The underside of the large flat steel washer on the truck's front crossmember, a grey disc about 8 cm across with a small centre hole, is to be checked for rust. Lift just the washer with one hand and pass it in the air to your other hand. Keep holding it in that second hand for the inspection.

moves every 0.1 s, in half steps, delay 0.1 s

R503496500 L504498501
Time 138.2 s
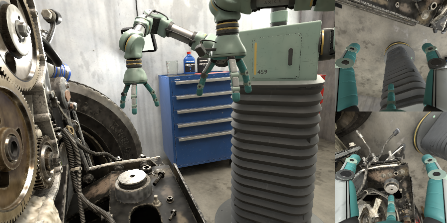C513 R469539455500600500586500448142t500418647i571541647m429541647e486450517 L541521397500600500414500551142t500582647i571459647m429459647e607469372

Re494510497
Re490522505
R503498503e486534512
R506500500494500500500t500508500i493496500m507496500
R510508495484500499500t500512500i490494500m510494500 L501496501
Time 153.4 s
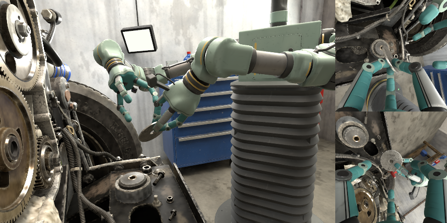C513 R476528404545569443560429463098t500443646i550528647m450528647e477515497 L492540387440571537455432558000t500509646i506495645m495495645e597507378

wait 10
Li485511488m515511488
hold
Lm514511488
Li486511488
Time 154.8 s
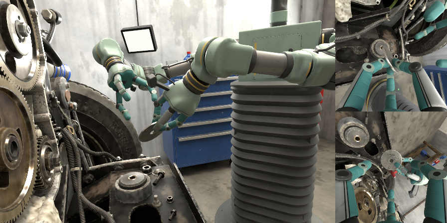C513 R476527405545569443560429463098t500443646i550528647m450528647e477514498 L492540387440571537455432558000t500509646i506495645m495495645e597507378

hold
Li487512488m513511488
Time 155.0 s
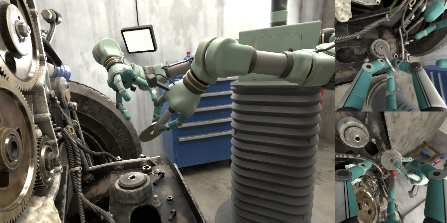C513 R476527405545569443560429463098t500443646i550528647m450528647e477514498 L492540387440571537455432558000t500509646i505495645m494495645e597507378

hold
hold
Lt500484491i488512489m512512489
hold
Lm511512489
Li489512489
hold
Li490512489m510512490
hold
hold
Li491512490
Lm509511491
hold
hold
Li492512491m508512491
hold
hold
hold
hold
hold
hold
hold
hold
hold
hold
hold
hold
hold
hold
hold
hold
hold
hold
hold
hold
hold
hold
hold
hold
hold
hold
hold
hold
hold
Li492511492
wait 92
done
